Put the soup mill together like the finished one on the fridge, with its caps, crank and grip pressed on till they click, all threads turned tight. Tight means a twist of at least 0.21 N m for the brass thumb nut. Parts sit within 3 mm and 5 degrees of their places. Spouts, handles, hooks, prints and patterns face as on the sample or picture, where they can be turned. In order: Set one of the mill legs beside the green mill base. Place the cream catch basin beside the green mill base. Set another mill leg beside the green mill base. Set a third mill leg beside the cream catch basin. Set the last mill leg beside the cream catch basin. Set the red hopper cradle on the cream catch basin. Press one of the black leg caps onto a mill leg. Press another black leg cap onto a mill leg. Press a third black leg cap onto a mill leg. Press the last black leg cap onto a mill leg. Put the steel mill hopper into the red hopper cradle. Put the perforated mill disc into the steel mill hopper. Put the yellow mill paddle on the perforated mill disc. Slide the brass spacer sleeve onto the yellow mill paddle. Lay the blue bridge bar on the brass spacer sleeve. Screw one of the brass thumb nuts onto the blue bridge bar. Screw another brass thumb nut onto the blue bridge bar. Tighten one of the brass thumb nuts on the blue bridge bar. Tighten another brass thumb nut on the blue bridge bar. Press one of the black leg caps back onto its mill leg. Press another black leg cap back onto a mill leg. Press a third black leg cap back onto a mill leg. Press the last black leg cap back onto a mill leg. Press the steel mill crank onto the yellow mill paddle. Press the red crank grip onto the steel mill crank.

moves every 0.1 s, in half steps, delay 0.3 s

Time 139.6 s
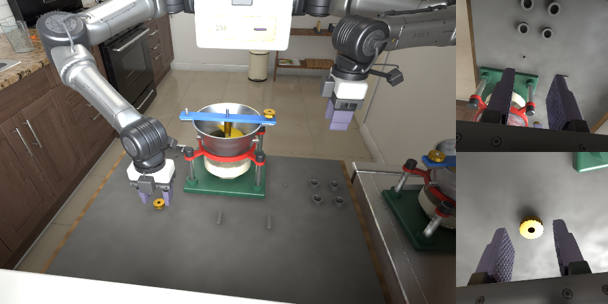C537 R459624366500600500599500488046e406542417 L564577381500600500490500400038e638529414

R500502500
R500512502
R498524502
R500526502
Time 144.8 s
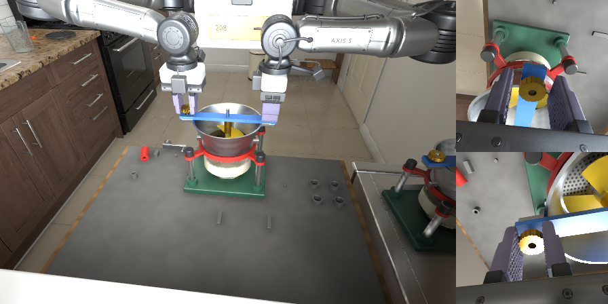C537 R477580400500600501599500489025e400517421 L528580395499600500489500401041e610532396

L500500500500500500460
hold
hold
hold
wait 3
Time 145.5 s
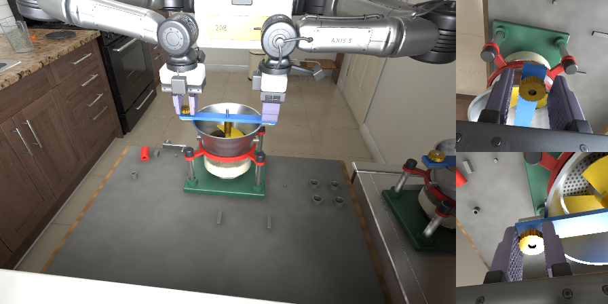C537 R477580400500600501599500489025e400517421 L528580395499600500489500401031e610532396

hold
hold
hold
R500500500500500500512 L500500500500500500512
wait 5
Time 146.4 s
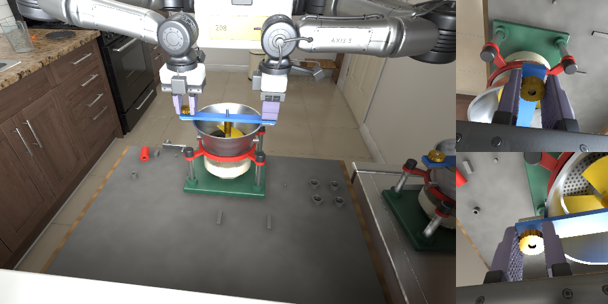C537 R477580400500600501599500489025e400517421 L528580395499600500489500401025e610532396

R500500500500480500500
R500500500500446498500
R500500500500422498500
R500500500500414500500e500494500
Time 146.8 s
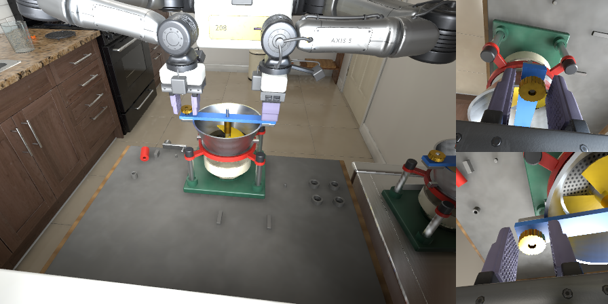C537 R477580400500600501600500490037e400517421 L528580395499600500489500401037e610532396

R500500500500414500500
R502498500500414500500
R500498500500414498500 L500498500
R500500500500412498500e502496500
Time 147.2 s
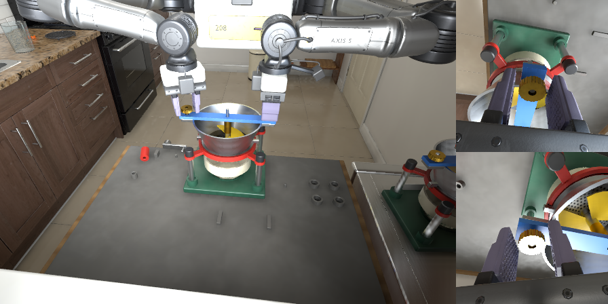C537 R477580400500600501589499547037e400517421 L528580395499600500489500401037e610532396

R500500500500432500500
R500500500498468500500
R500500500
hold
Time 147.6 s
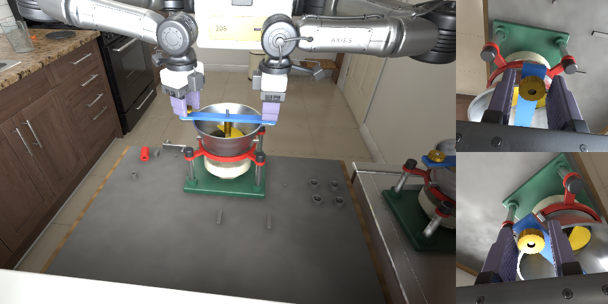C537 R477580400500600501543499590037e400517421 L528579395499600500489500401037e610532396

R500500500500502500463 L500500500500500500463
hold
R500500500
hold
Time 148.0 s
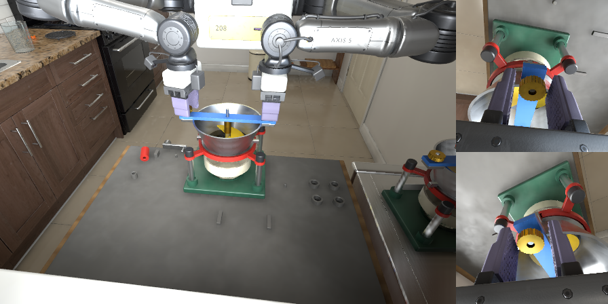C537 R477580400500600501536499593037e400517421 L528580395499600500489500401037e610532396

hold
hold
R500500500502520500500 L500500500500522500500
R500500500502556500500 L500500500500562500500
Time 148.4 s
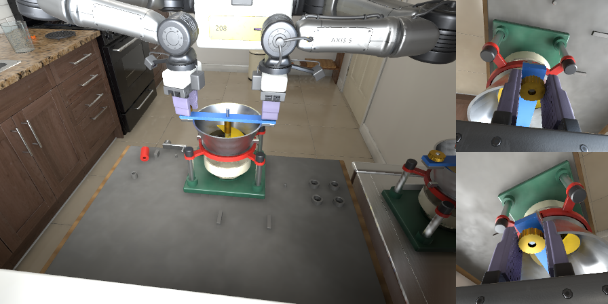C537 R477580400500600501537499593027e400517421 L528580395499600500489500401025e610532396

R500500500500580500500 L500500500500590500500e496488498
R500500500500588502500 L500500500500598500500
R500500500502588502500e504498498 L500500500500598500500
R500500500500590500500 L498500500498600500500
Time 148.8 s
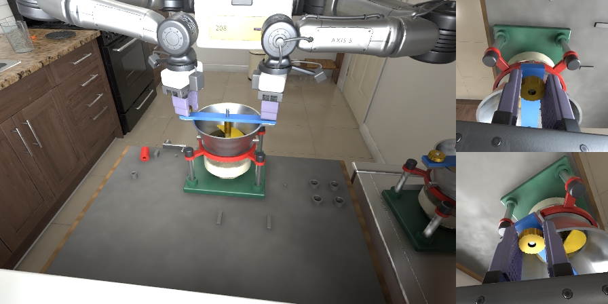C537 R477580400500600501561499579026e399518421 L528580395499600500459500409025e610531396

R500500500500590500500 L498500500498600500500
R500500502500588502500e500494500 L500500500500598500500
R500500500500588502500 L500500500500598500500
R500500500500590502500 L498500500498598500500
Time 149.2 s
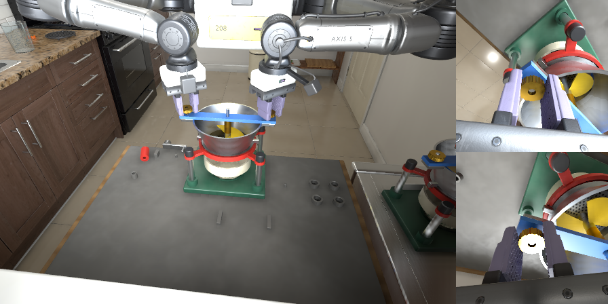C537 R477580400500600501597499524026e399518421 L528580395500600500408500461025e610530396

R500500500502590502500 L498500500498600502500e500490500
R500500500502588502500 L500500500500600502500
R500500500500588502500 L500500500500598500500
R500500500500590502500e500492500 L498500500500598500500
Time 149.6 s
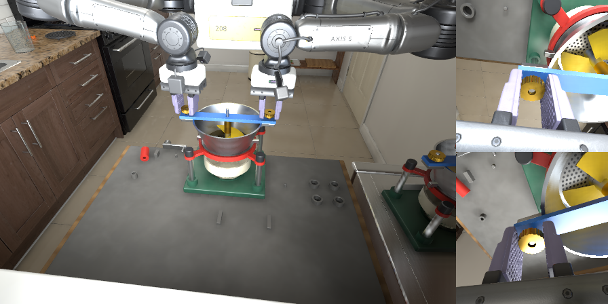C537 R477580400500600501591500458026e399517421 L528580395500600500406500534025e610529396

R500500500502570502500 L498500500500576502500
R500500500502532500500 L500500500500538502500
R500500502500508500500
hold
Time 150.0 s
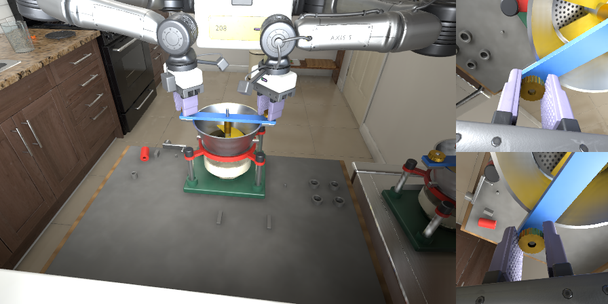C537 R477580400500600501546500411026e400517421 L528580395500600500453500588025e610529396

hold
R500500500502500500511 L498500500500498500512
hold
hold
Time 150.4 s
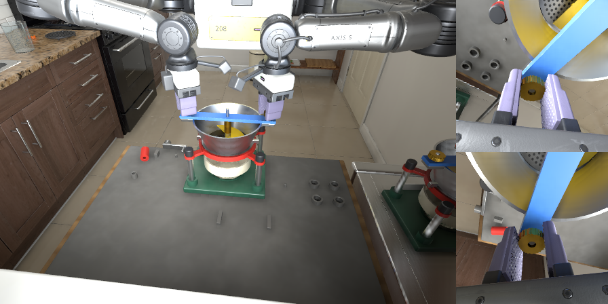C537 R477580400500600501538500408026e400517421 L528580395500600500462500592025e610529396

hold
hold
hold
R500500500500494500500 L502500500500496500500
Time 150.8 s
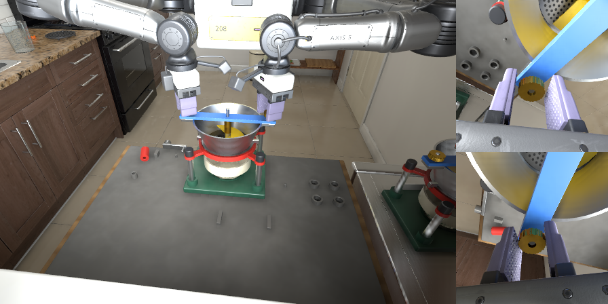C537 R477580400500600501538501408037e400517421 L528580395500600500461500592037e609529395

R500500500500460500500 L502500500500462500500
R500500500500420500500 L500500500500420500500
R500500500498400498500e500498500 L500500500500400500500e502500500
R500500500498396498500 L500500500500398500500
